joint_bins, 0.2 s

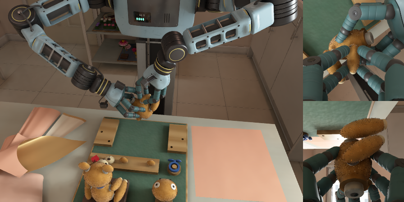R joints 74 54 -103 113 -54 27 22, 394 -15 113, -1 84 -54, -100 0 1, 34, tips 19 -25 129, 19 25 130, -19 26 130, -19 -25 130. L joints 106 34 -114 115 -73 50 -49, 385 7 159, -7 -38 -92, -50 -79 36, 10, tips 19 13 130, 19 -13 131, -19 -14 131, -19 13 130. Torso joints 675. Base. Camera 991 93 676, -75 -8 -66, -11 99 0

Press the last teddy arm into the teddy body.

128 128 128 128 128 128 128 44 128 128 128 128 128 128 128 128 128 128 128 128 132 133 132 130 134 134 125 73 128 138 129 128 117 128 128 118 128 128 139 128 128 128 128 128
